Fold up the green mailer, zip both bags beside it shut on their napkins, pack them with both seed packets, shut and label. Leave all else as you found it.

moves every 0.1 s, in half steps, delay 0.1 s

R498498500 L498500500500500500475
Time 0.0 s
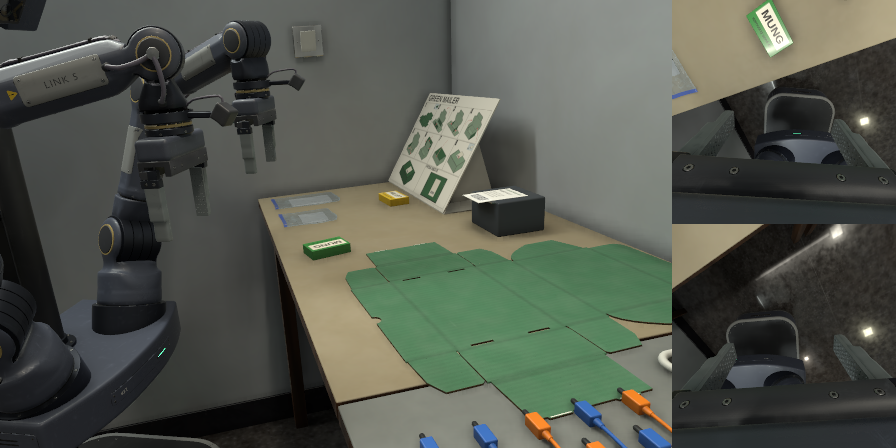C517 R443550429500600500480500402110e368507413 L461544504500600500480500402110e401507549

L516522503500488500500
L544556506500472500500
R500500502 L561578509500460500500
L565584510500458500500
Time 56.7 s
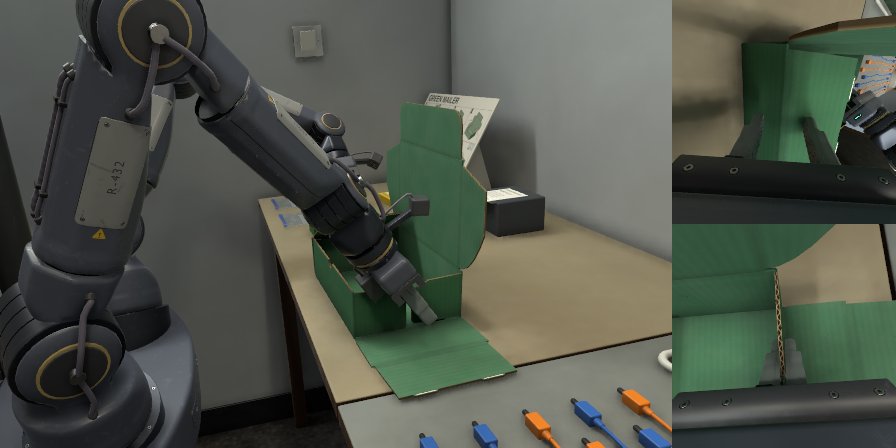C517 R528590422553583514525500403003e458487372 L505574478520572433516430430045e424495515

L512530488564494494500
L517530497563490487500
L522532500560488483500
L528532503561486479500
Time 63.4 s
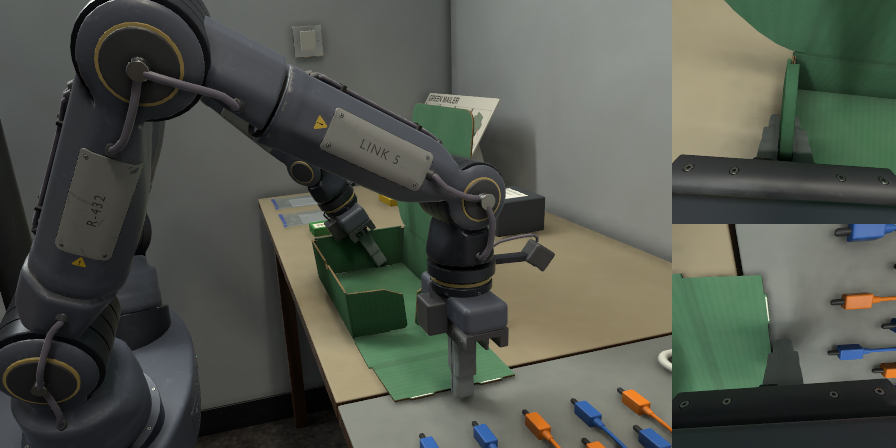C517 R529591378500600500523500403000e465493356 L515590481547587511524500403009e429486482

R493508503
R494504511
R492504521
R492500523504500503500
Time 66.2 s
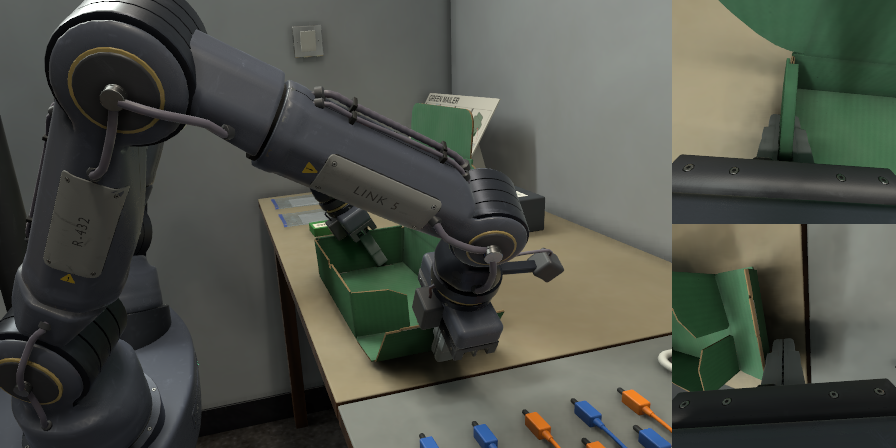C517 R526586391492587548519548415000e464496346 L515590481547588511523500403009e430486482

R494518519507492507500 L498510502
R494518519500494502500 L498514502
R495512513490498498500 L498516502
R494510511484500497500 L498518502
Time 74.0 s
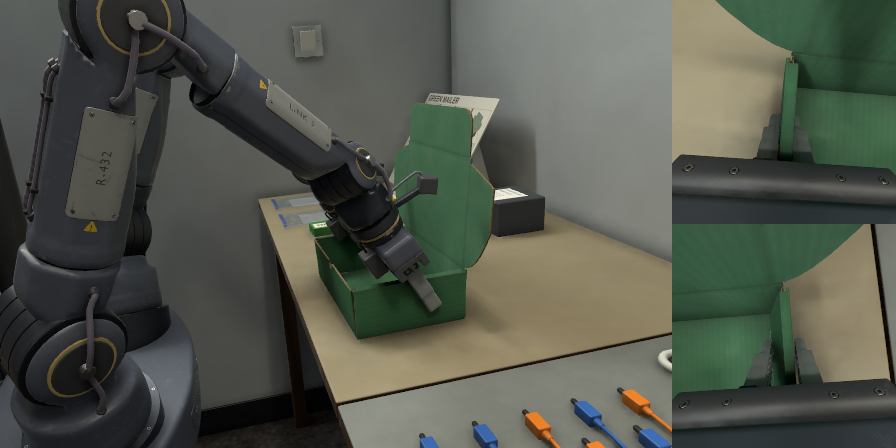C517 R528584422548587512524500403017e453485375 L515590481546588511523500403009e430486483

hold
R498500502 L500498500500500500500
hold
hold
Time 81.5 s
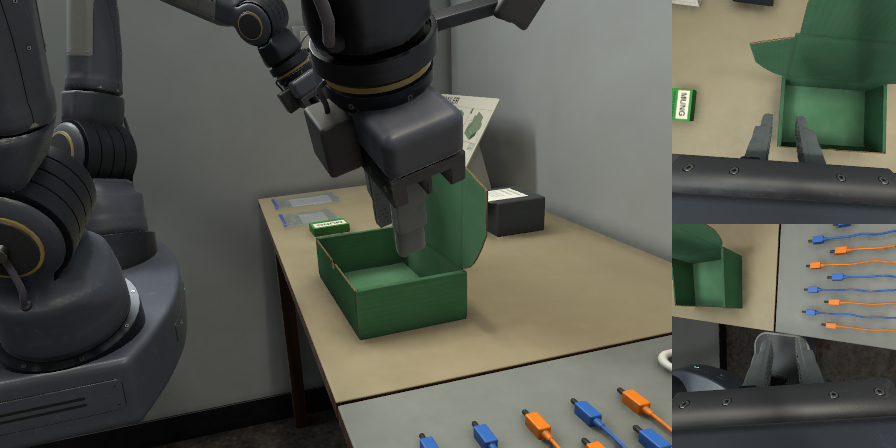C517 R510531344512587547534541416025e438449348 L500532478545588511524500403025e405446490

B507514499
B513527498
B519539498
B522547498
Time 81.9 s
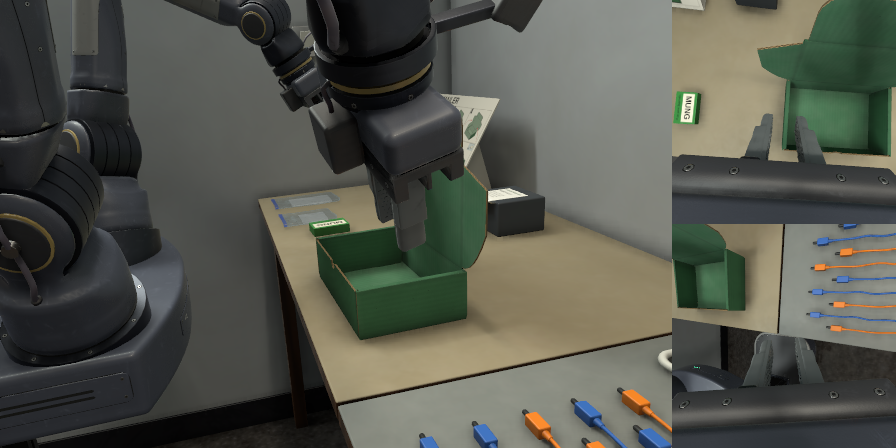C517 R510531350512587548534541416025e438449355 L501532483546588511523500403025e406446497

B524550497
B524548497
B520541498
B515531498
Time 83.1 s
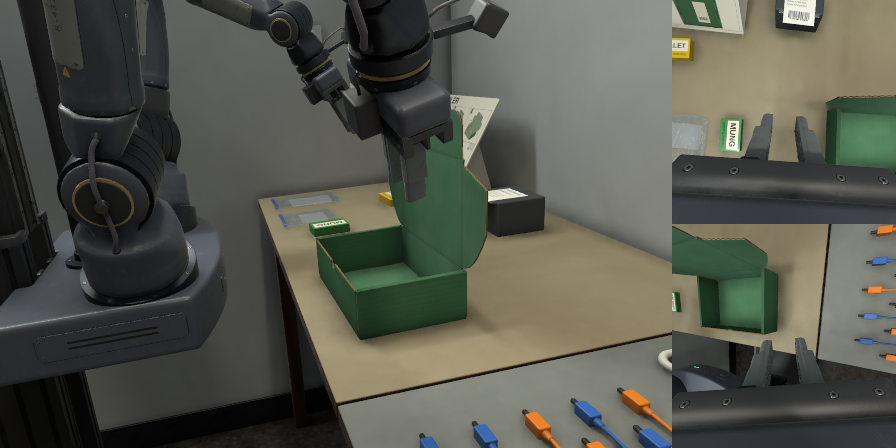C517 R516531381512587547533541415025e444449386 L508532515546588510522500402025e414446529

L468532531498500510475
L438566562497500518500
L425580574494500521500
L425578574494500521500
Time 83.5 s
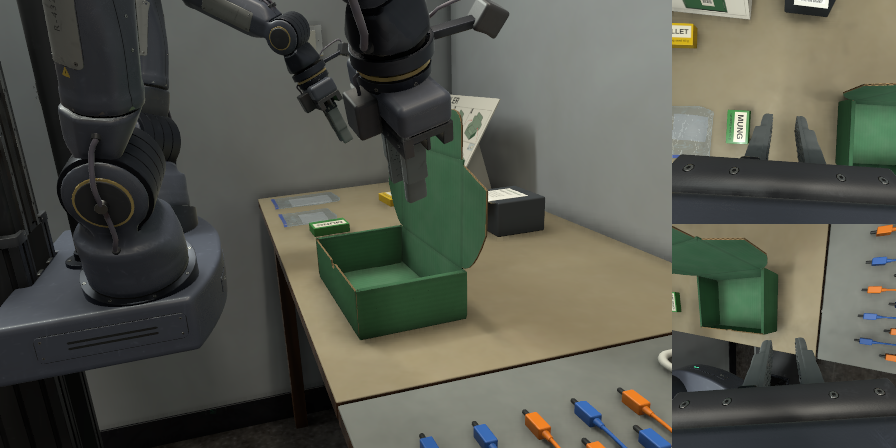C517 R516531381512587547533541415025e444449386 L502539521539591509522500402025e412446531

L428578572496500522500
L428576570496500522500
L426576572496500522500
L426576572496500522500
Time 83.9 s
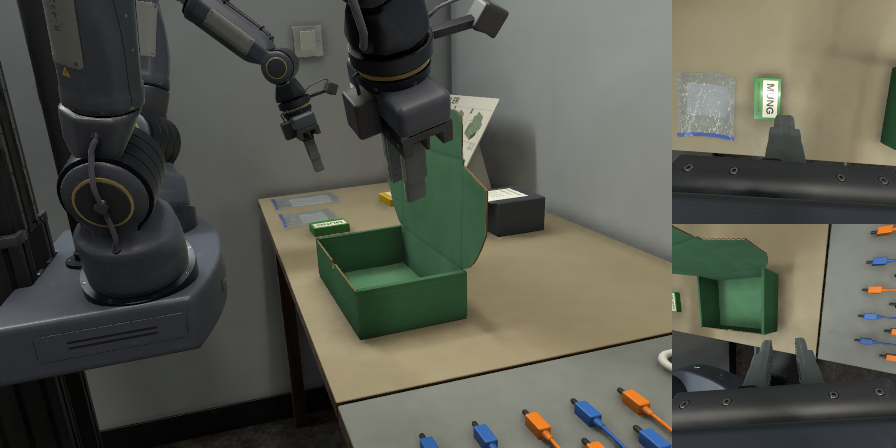C517 R516531381512587547533541415025e444449386 L486557537524597505522500402000e414447535

L428576572496500522500
L426578572496500522500
L435580565496500520500
L443578555497500516500
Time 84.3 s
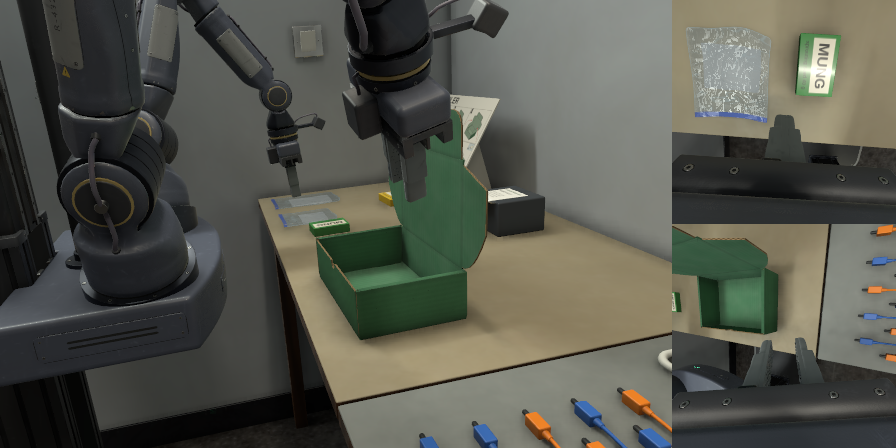C517 R516531381512587547533541415025e444449386 L471574552508600502522500402000e423451540

L463550534498500510500
hold
hold
hold
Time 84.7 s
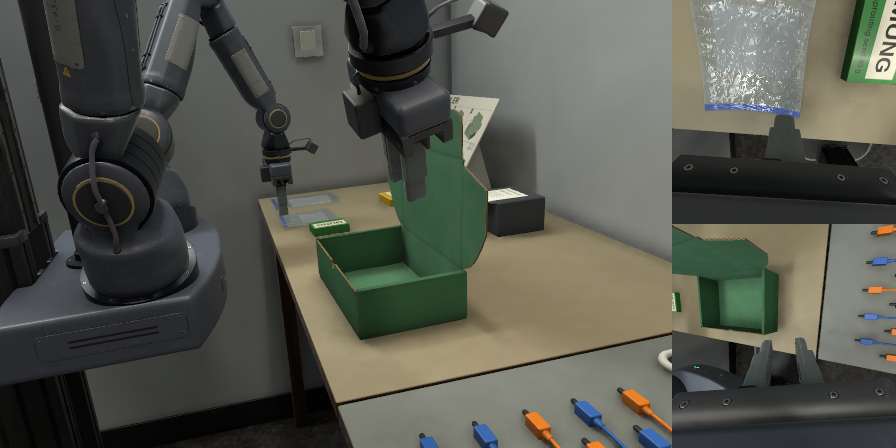C517 R516531381512587547533541415025e444449386 L463585560500600500522500402000e431456546

hold
hold
L498520500
L498538498
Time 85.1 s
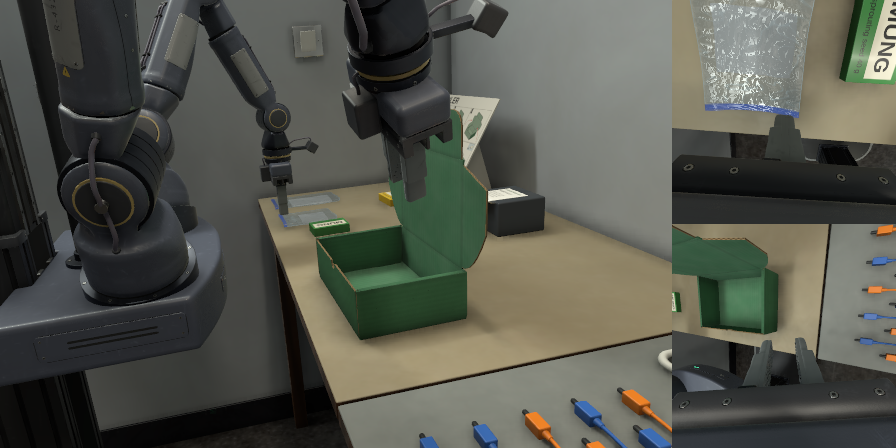C517 R516531381512587547533541415025e444449386 L463585560500600500522500402000e431456546

L498542498
L498532500
L498504502
L497482504
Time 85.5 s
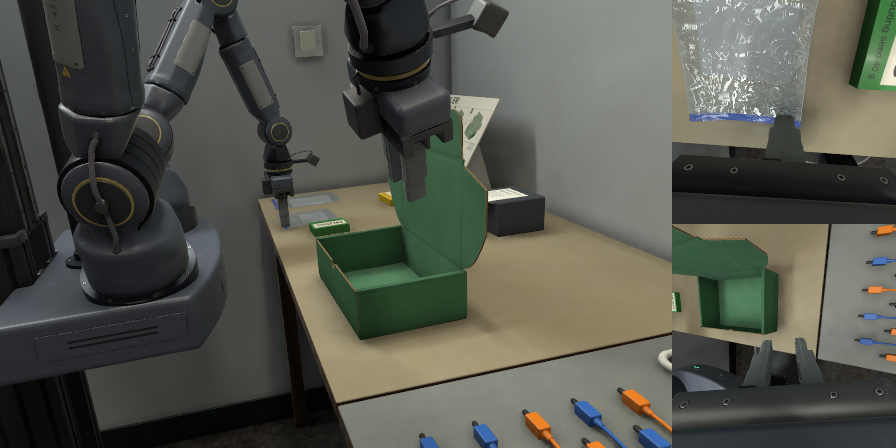C517 R516531381512587547533541415025e444449386 L463592560500600500522500402000e438460548

L495482517
L493494527
L494514521
L497524508
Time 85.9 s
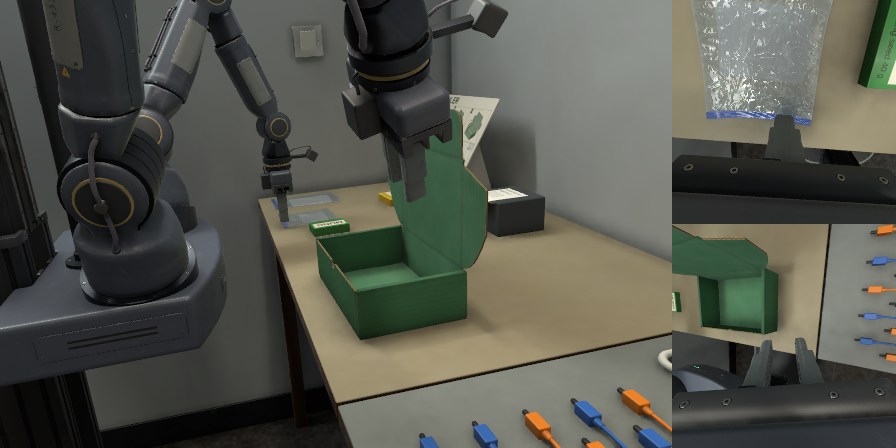C517 R516531381512587547533541415025e444449386 L462590564500600500522500402000e435459549

L498504500
L498482502
L495482517
L493494529
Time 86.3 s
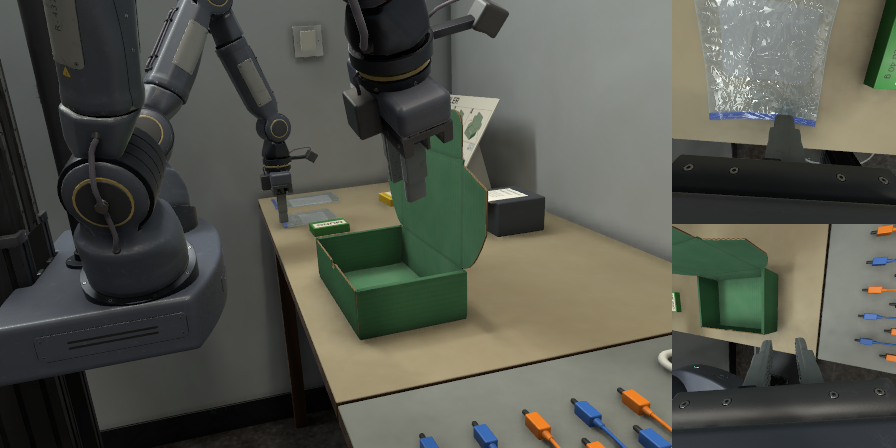C517 R516531381512587547533541415025e444449386 L462590565500600500522500402000e435460550

L494514521
L497524508
L498504500
L498482502
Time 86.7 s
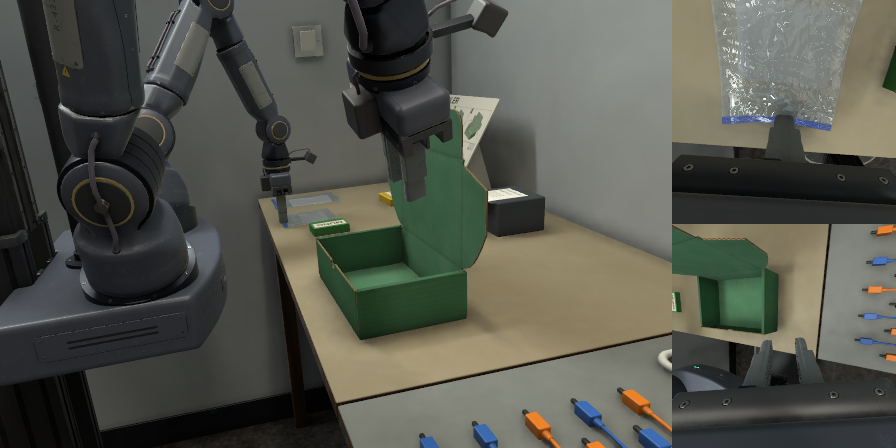C517 R516531381512587547533541415025e444449386 L461592568500600500522500402000e435461553

L495482517
L493494529
L494514521
L497524506
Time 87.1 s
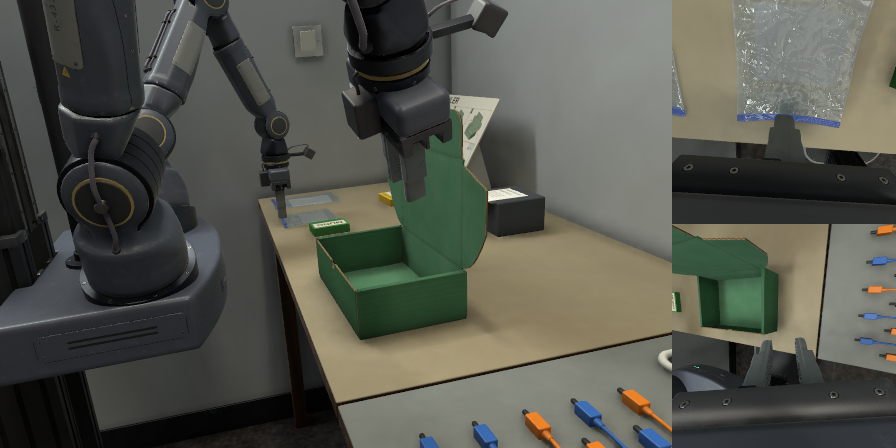C517 R516531381512587547533541415025e444449386 L460591572500600500522500402000e432461553

L498504500
L497482504
L495482517
L493492527
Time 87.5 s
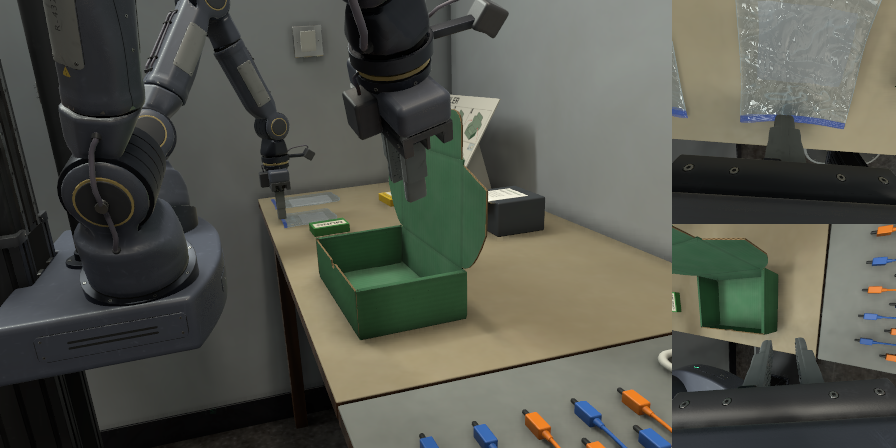C517 R516531381512587547533541415025e444449386 L460590573500600500522500402000e432461554

L494514521
L496524509
L498504500
L498482502
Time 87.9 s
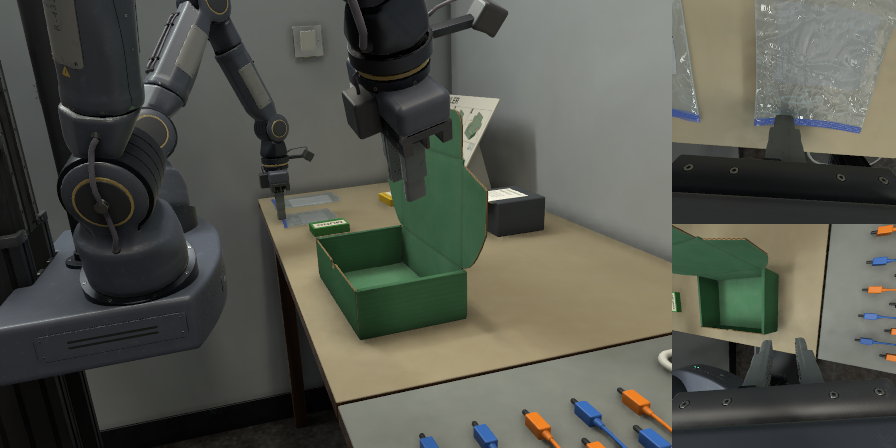C517 R516531381512587547533541415025e444449386 L459592577500600500522500402000e432463557

L495482515
L493494527
L494514521
L496524509
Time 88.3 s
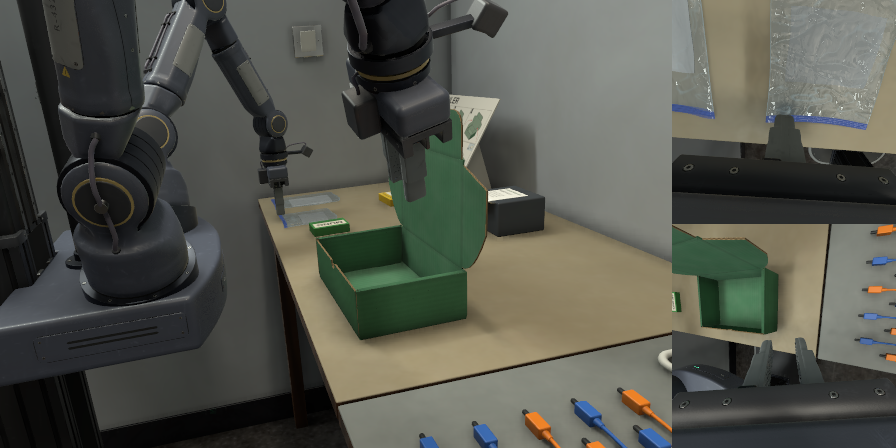C517 R516531381512587547533541415025e444449386 L458590580500600500522500402000e430462557

L498504500
L496482497
L498482500
hold
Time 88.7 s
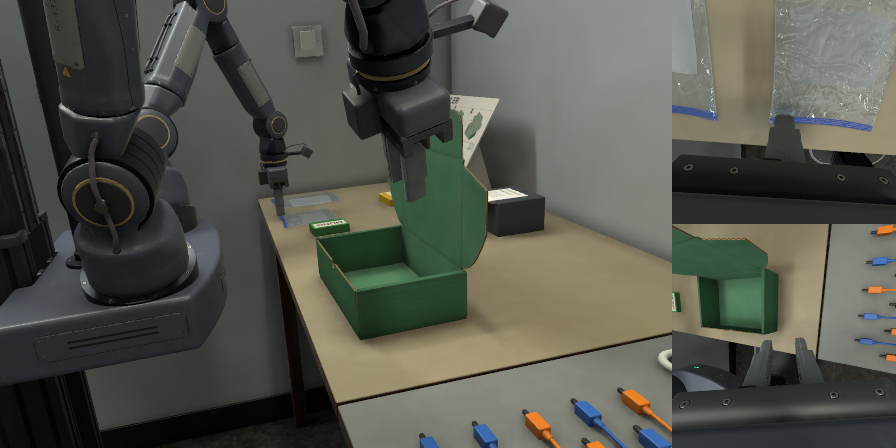C517 R516531381512587547533541415025e444449386 L458590581500600500522500402000e430463558

hold
hold
L498498500
hold
L498498498
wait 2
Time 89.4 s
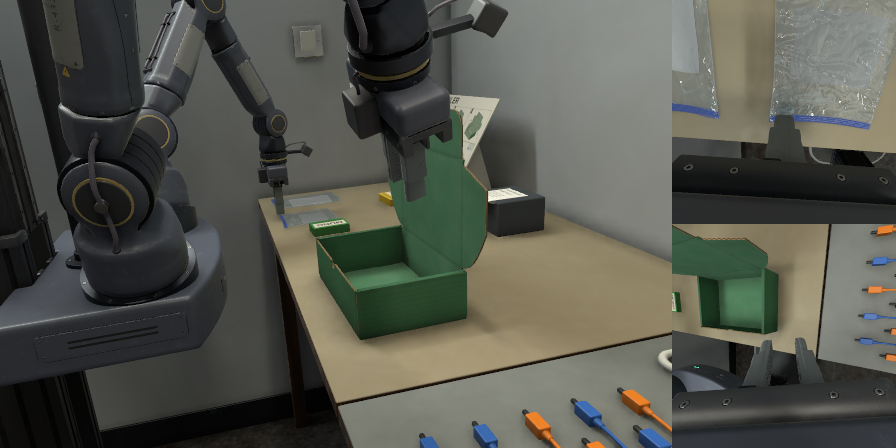C517 R516531381512587547533541415025e444449386 L458590581500600500522500402000e430462557

hold
L494474521
L489454547
L485460568
L483482580
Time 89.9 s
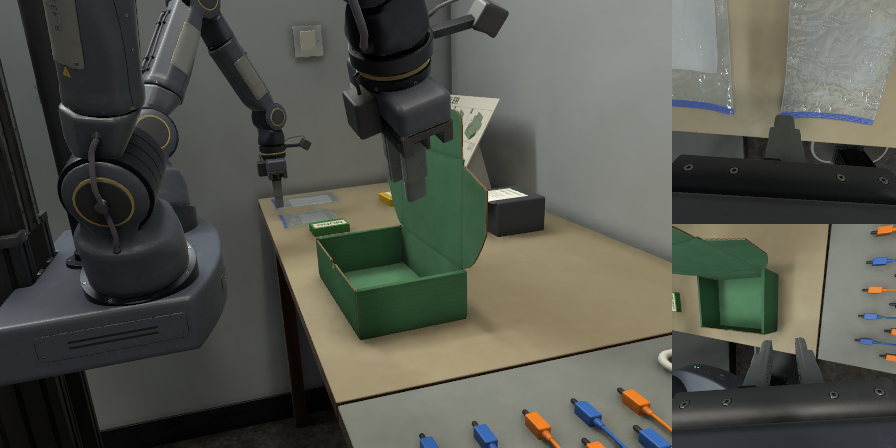C517 R516531381512587547533541415025e444449386 L457585585500600500522500402000e426460557

L484502578
L485514568
L488510543
hold
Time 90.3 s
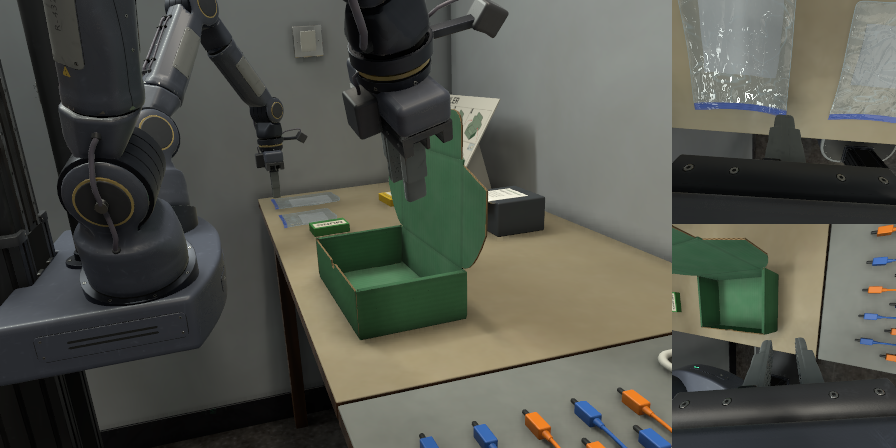C517 R516531382512587547533541415025e444449386 L454584602500600500522500402000e425464563

hold
L500500498
L500504498
L498520498502498500500
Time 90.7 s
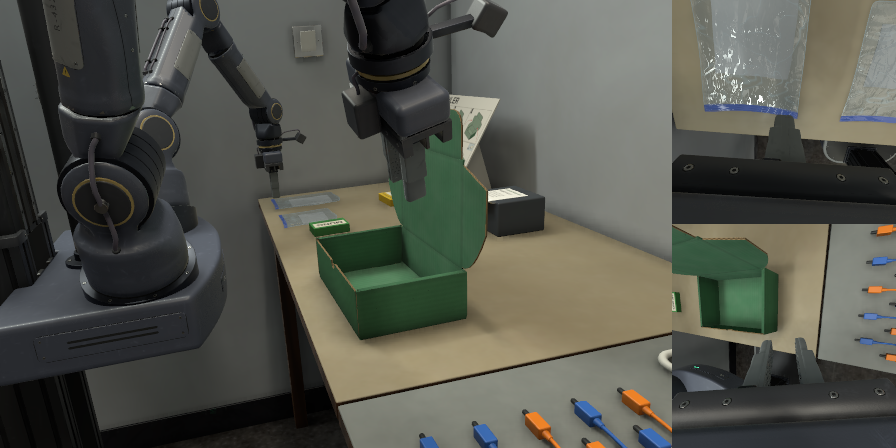C517 R516531381512587547533541415025e444449386 L454585604500600500522500402000e425465564

L496536497
L496540497
L498532498
L498504500500500500500
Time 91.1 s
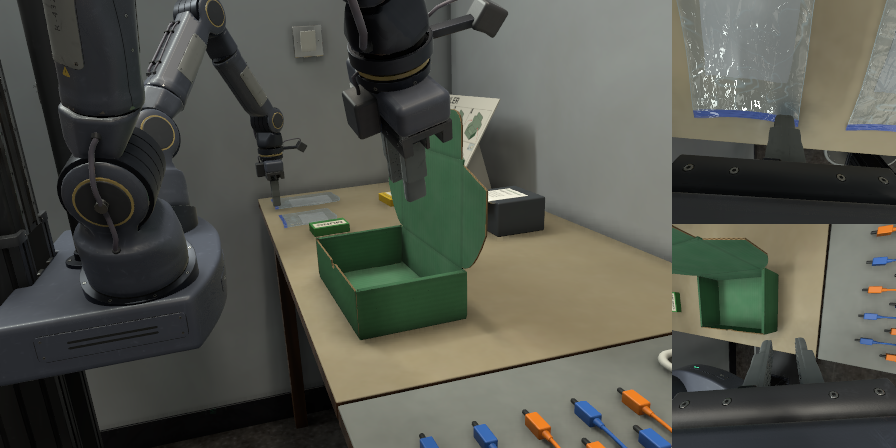C517 R516531381512587547533541415025e444449386 L454591603500600501523501403000e427468566

L498482502
L495482517
L491492527
L492512521
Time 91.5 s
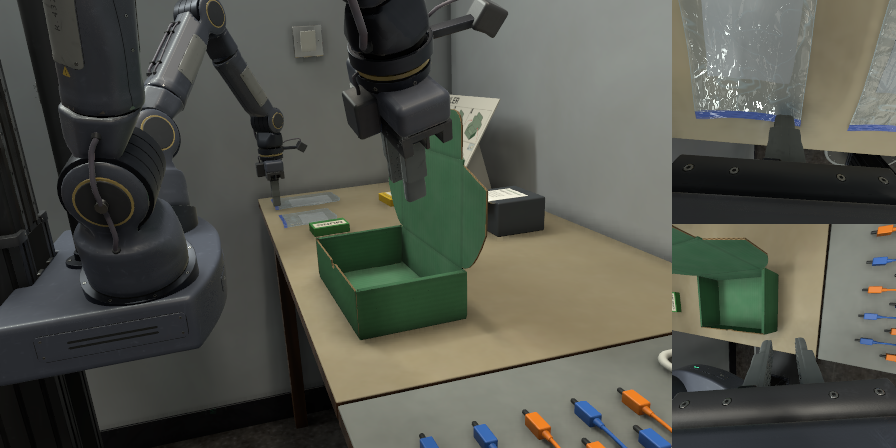C517 R516531381512587547533541415025e444449386 L453590605500600501523501403000e427468566

L497524508
L500504502
L498482502
L495482515
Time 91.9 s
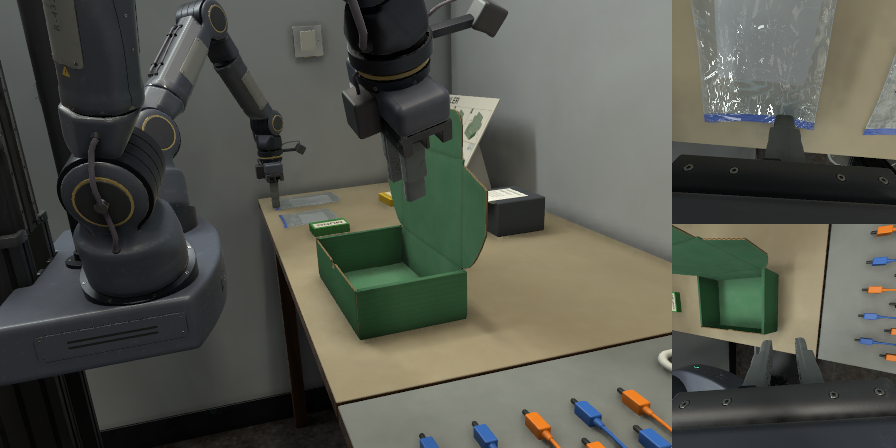C517 R516531381512587547533541415025e444449386 L453592608500600500523500403000e427470568

L493492527
L492514519
L497522508
L500502500
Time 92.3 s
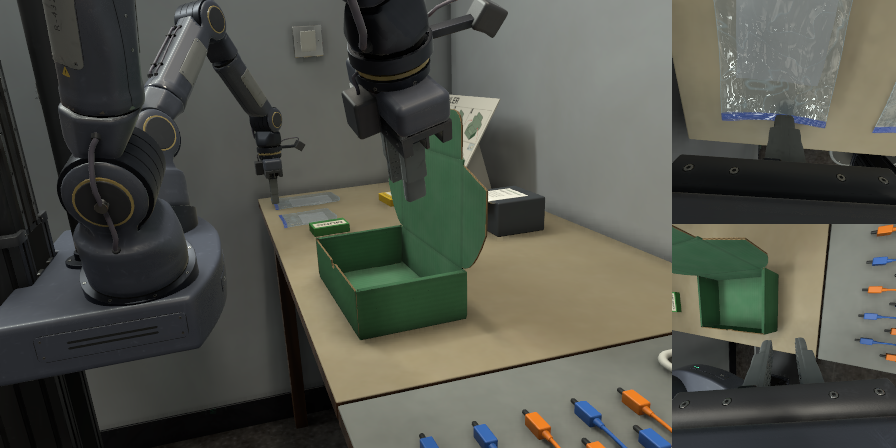C517 R516531382512587547533541415025e444449386 L452591612500600500523500403000e426471569

L498482502
L495482515
L493492527
L494512521
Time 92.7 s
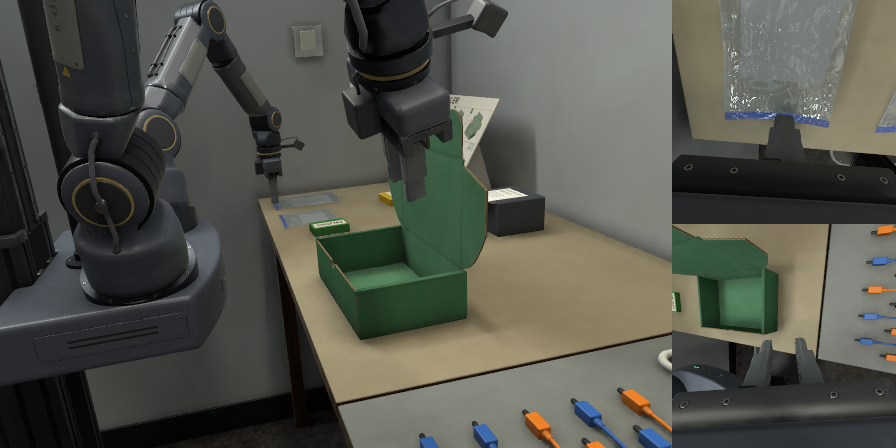C517 R516531381512587547533541415025e444449386 L451590613500600501523501403000e426471569

L497524508
L498504500
L498480502
L495482515
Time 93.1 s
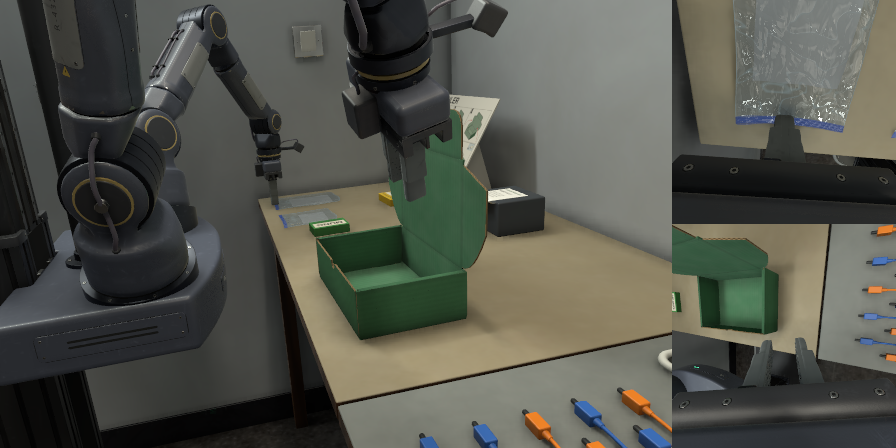C517 R516531381512587547533541415025e444449386 L451592616500600500523500403000e426473571

L493492527
L492514521
L496524509
L498504500
